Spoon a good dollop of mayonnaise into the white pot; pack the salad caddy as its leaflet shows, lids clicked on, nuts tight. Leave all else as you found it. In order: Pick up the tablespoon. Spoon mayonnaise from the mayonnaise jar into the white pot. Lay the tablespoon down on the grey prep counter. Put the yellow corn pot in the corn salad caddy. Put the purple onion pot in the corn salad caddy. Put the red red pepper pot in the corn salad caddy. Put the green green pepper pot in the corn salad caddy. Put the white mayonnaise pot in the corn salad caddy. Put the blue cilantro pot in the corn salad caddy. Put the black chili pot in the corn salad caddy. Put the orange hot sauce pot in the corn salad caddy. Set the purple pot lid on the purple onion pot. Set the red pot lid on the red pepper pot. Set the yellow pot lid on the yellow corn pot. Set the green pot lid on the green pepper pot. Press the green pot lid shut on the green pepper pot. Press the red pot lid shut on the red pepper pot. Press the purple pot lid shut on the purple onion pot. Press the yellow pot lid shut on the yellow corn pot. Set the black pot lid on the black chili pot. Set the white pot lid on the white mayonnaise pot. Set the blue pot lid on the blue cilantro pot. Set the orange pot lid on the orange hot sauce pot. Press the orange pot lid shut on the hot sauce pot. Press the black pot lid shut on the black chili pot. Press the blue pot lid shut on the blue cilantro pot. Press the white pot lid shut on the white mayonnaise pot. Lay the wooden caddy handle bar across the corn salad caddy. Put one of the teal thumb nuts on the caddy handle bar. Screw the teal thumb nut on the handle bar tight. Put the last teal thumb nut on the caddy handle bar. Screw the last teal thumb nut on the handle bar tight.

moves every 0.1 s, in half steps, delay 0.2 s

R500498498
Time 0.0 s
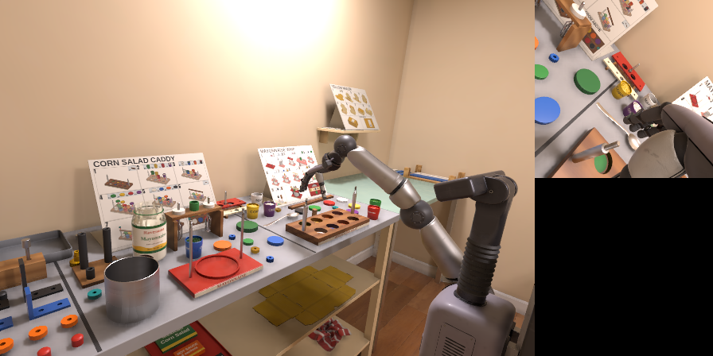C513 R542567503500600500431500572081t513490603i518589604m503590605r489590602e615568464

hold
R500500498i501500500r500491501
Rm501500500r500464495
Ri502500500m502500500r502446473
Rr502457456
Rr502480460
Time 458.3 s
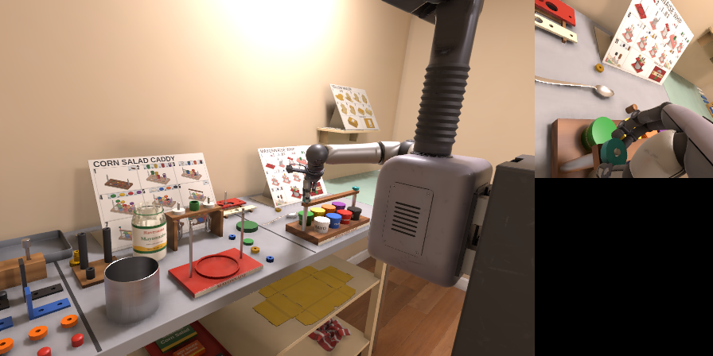C513 R539576512500600499495501600030t513517605i521559605m505560605r492536547e619526483

R498496496502368502500r500499506e564518474
R498498496502368502500r500499505
R498498500502370504500
R498496500502372504500
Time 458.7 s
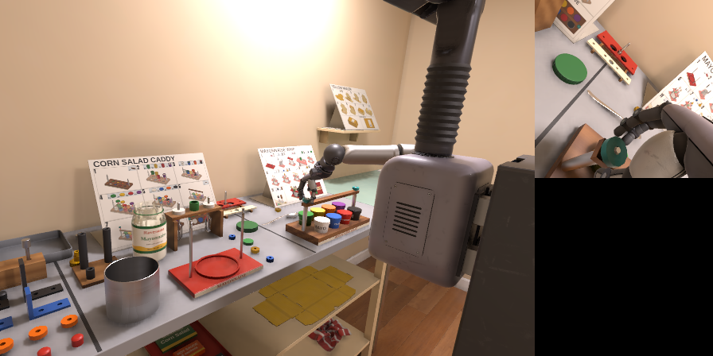C513 R539576511501600498424502565038t513514605i520564605m505564605r492534554e630528479

R498496500502372504500
R498496498502370502500
R498496498502368504500e438508526
R496494496502368504500
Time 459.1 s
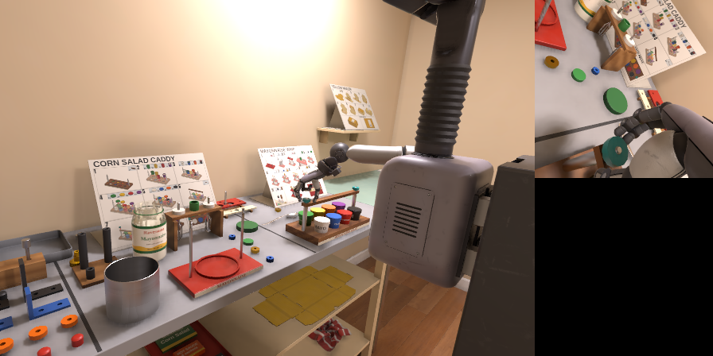C513 R540576511501600499400501509038t513514605i520564605m505565605r492534555e628528480

R498496496500368504500
R498496494500368502500
R498496496500380502500
R498496496500416502500
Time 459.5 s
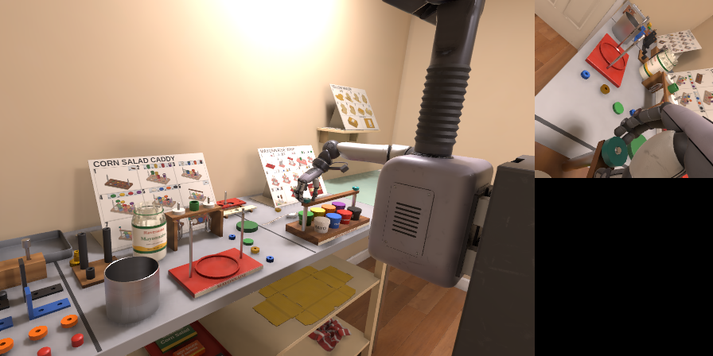C513 R540576511500600500420500441038t513514605i520564605m505565605r492534555e614529485

hold
R502498496500482500500
hold
hold
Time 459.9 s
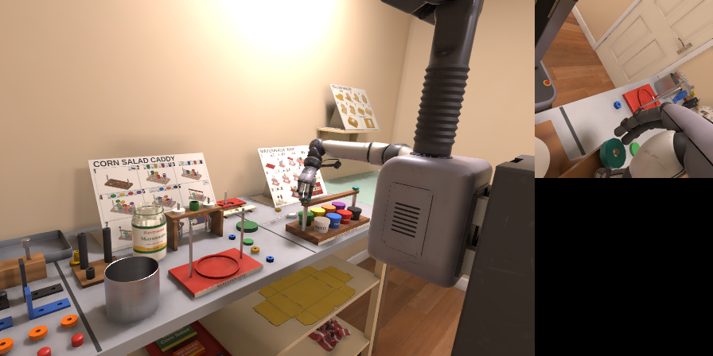C513 R539575511499600500454499411038t513514605i520564605m505565605r492534555e604529486

hold
R498498498t500502500i500499500m500499500
R496498498t500506500i500495500m500495500
hold
Rt500505500i500495500m500495500
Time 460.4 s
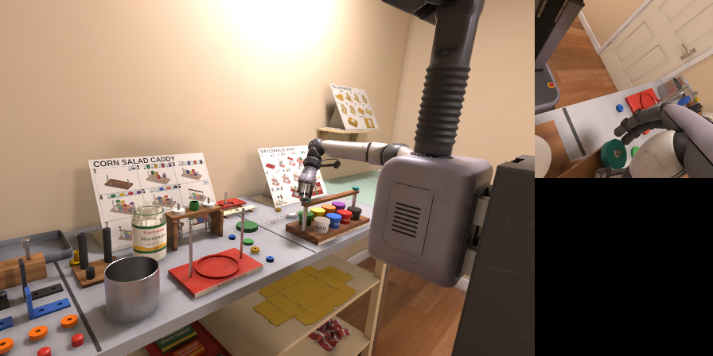C513 R539575511499600500455499411037t513514605i520564605m505564605r492534555e603529486

Rt500502500i500495500m500495500
Rt500501500i501500500m500499500
Rt500509498i500497499m500498499r500500499
R500498498500506500500t502521494i499492498m500493497r500500498
